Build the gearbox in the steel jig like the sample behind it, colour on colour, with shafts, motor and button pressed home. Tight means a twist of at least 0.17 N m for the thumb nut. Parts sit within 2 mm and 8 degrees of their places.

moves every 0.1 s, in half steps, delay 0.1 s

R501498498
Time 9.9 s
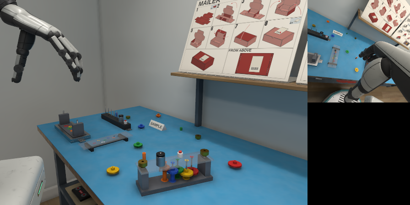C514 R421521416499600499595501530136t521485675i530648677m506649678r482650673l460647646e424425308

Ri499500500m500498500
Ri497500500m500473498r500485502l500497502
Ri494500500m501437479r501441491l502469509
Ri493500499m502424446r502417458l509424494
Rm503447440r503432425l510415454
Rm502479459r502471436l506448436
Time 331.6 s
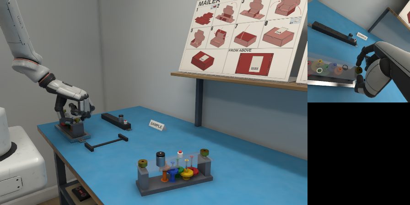C514 R420575469505600502595494532010t512543654i537588657m509562599r486558589l469558580e396430391

Rt504509498i497491497
Rt507510497i494490496
Rt508506498i495493497
hold
Rt508504498i495495497
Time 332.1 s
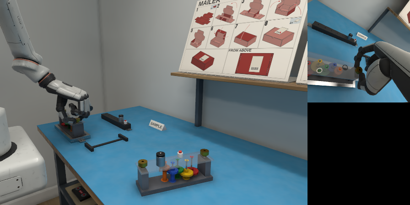C514 R421575469505600502595494532000t510552654i539579656m509562599r486558589l469558580e396430391

Rt508504498i494495497
Rt510504497i494496496
Rt511504497i494495496
Rt511505497i494495496
Rt510507496i495494496
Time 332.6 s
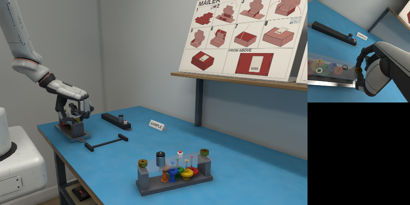C514 R421575469505600502595494532004t516548654i533583657m509562599r486558589l469558580e396430391

Rt508508496i496493496
Rt503499500i497501500
Rt502496500i499504500
Rt500495500i500505500
Rt497496500i504503500
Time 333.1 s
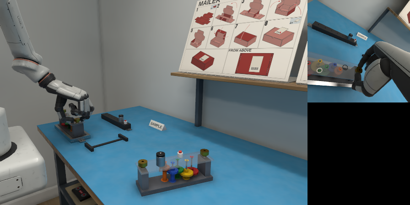C514 R420575469505600502595494532009t524544654i525587657m509562599r486558589l469558580e396430391

Rt490500500i509500500
Rt486505500i514496500
Rt486507500i512494500
Rt493507500i506493500
Rt501508499i499492498
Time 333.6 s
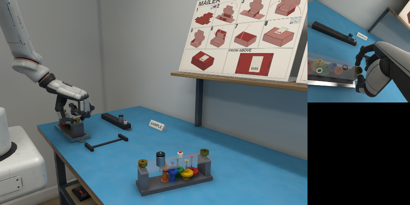C514 R421575469505600502595494532008t509545654i540586657m509562599r486558589l469558580e396430391

Rt507510498i495490497
Rt507509498i494491497
Rt507505499i495494497
Rt507504498
Rt508504497i494495496
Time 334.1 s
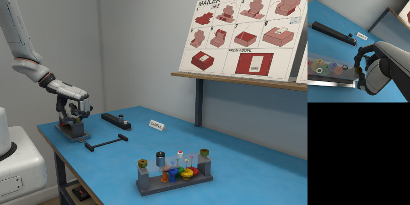C514 R421575469505600502595494532000t510552654i538579657m509562599r486558589l469558580e396430391

Rt510504497i494496496
Rt510504497i493496496
Rt511505497i494495496
Rt510506497i494494496
Rt509507497
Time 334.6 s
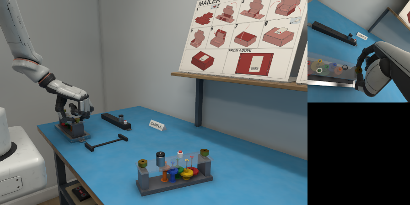C514 R421575469505600502595494532005t517547654i531584657m509562599r486558589l469558580e396430391

Rt507508497
Rt503497500i499503500
Rt502495500i500505500
Rt499495500i501505500
Rt493498500i506501500
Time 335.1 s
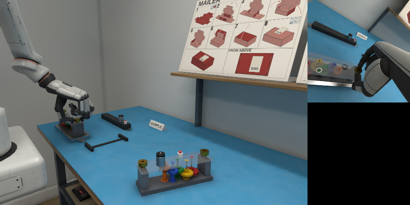C514 R421575469505600502595494532011t524543654i526588657m509562599r486558589l469558580e396430391

Rt487503500i512497500
Rt485507500i514494500
Rt490508500i509493500
Rt498508500i502493499
Rt505509498i496491497
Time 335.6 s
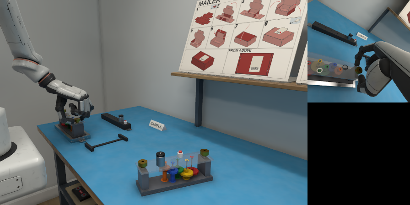C514 R420575469505600502595494532005t507547654i541584657m509562599r486558589l469558580e396430391

Rt508510497i494490496
Rt508506498i495493497
Rt507504499i494494497
Rt508504498
Rt509504497i494495496
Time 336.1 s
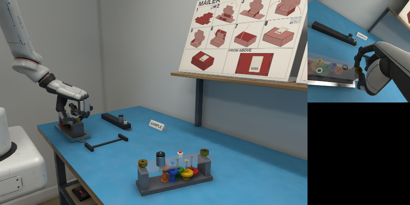C514 R421575469505600502595494532000t511551654i538580656m509562599r486558589l469558580e396430391

Rt511504497i494495496
Rt511505497i493495496
Rt511506497i494494496
Rt510507497i495493496
Rt508508496
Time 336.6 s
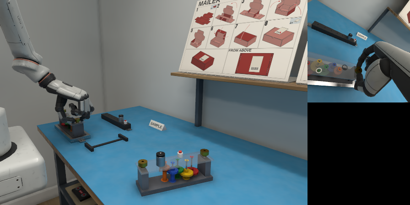C514 R421575468505600502595494532006t519547654i529585657m509562599r486558589l469558580e396430391

Rt503498500i498501500
Rt501495500i499504500
Rt500495500i500505500
R500500500t496497500i505503499
Rt490501500i511499500
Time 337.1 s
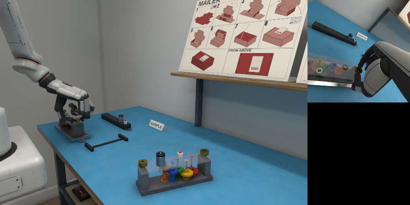C514 R420575469505600502595494532013t524542654i525589657m509562599r486558589l469558580e396430391

Rt485505500i514495500
Rt487507500i511493500
Rt494507499i504493499
Rt503509499i498492498
Rt507510498i494490497
